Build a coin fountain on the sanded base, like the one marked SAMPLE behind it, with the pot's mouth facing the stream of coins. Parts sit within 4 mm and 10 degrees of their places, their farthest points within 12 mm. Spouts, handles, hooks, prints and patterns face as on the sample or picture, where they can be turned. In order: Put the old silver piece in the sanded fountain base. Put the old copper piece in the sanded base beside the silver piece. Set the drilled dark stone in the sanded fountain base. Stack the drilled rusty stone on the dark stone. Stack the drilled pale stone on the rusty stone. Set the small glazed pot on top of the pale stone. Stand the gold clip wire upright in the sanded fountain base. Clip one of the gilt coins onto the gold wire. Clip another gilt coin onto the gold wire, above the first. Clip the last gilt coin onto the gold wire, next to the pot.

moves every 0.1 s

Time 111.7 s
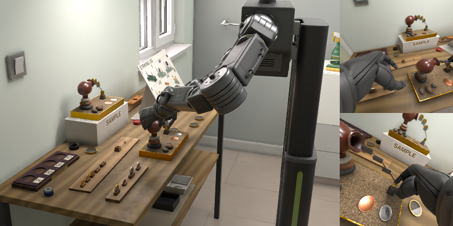C519 R496666670482595474407493537000t513531603i514549605m505538553r492536547l482535543e573610730 L483639606512582556597501478026t513487604i513434605m505463562r492466556l482467550e532580511

Rt504530484
R501504500500500499500
Ri507469480
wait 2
R501503500t502516494i503483493
R501501500t500501500i500500501
R501499500t500499500i500501500
R501498500t500499500i500501500
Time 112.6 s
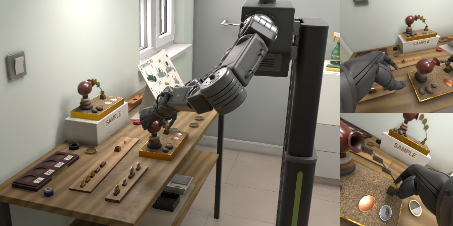C519 R496666670483595475407494537002t513530604i513551605m505538553r492536547l482535543e573610730 L483639606513582556597500478026t513487604i513434605m505463562r492466556l482467550e532580511

Rt500498499i500501499
Rt500498500i500502500
Rt500492500i499507500m500499503r500499503l500500502
Rt500492501i499507500m500498504l500499503
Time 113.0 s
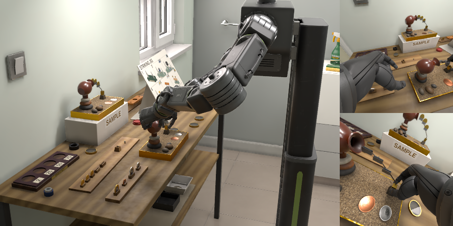C519 R496666670483595475407494537007t513526603i513554605m505538553r492536547l482535543e573610730 L483639606513582556597500478026t513487604i513434605m505463562r492466556l482467550e532580511

Rt500494501i500504500m500499506r500498506l500498505
Rm500500505
R502498505m500500503r500500503l500500503 L497501498499500500500t500494500i500505500
R504496512m500500502r500500502l501500501 L491504493498500500500t500489500i500511500
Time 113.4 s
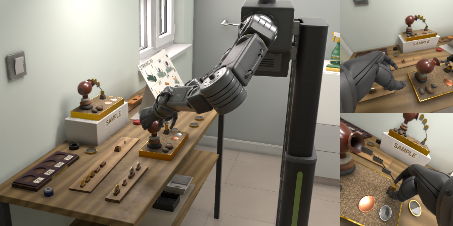C519 R496666670483595475407494537014t513520604i513558605m505536560r492534553l482533548e573609730 L483639606513582556597500478024t513486604i513435605m505463562r492466556l482467550e532580511

R502495518498499500500m500500502l501500501 L480508486495501501500t500488500i500511500
R495496520494496501500r500500502l500500501 L470513478493501502500t500498500i500502500r500500499l500500499
R486498518489493501500m500500502l500500501 L460517471491501502500t500493498i501507498m500500498r500500498l500500498
R477501514485490501500r500500501l500500501 L455519467491501503500t500498500i500503500m501500500r500500499l500500499
